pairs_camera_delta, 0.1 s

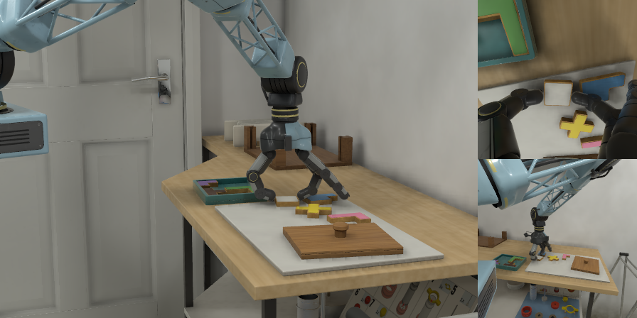R 107 90 1692, 3 98 20, 100 -4 4, 47, tips 0 -36 158, 30 124 157, 0 34 160, -30 124 157. Camera 438, -1 -98 -19

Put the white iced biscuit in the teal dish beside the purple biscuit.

position x=+0 y=+0 z=+0 rotation rx=+0.0 ry=+0.0 rz=-0.1 grip=-6 thumb thumb_x=+0 thumb_y=+4 thumb_z=+0 index index_x=+0 index_y=+0 index_z=+0 middle middle_x=+0 middle_y=-5 middle_z=+0 ring ring_x=+0 ring_y=+0 ring_z=+0
